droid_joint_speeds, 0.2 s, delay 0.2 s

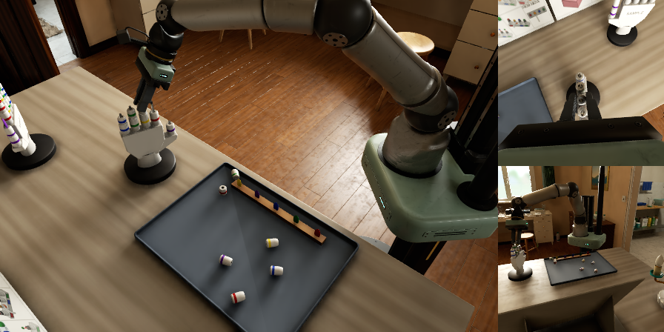R joints -19 45 -52 78 65 60 111, 727 -74 211, 46 20 -86, 39 -92 0, 18. Torso joints 528. Base. Camera 531 683 743, -6 -70 -71, -100 8 1

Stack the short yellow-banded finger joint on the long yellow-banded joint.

[0.00, -0.01, 0.00, 0.02, 0.01, -0.01, -0.02, 0.63, 0.000, 0.000, 0.000, 0.00]
